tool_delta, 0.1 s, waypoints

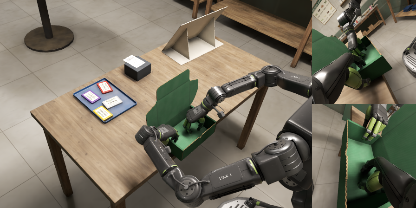R 243 1102 988, 8 100 2, -97 8 -24, 30, tips 15 25 125, 24 70 125, 6 70 125, -10 40 67, -21 39 60. L 115 1070 870, 17 97 19, -69 25 -68, 34, tips 15 -22 124, 24 -71 125, 6 -72 125, -10 -40 64, -22 -40 57. Base. Camera 1921, 3 69 72, 100 -5 0

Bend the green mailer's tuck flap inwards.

R500497506501499499499t500499500i500499500m500500500r500500500l500500500 L500500499500500500499t500499500i500498500m500500500r500500501l500500501 B500500500
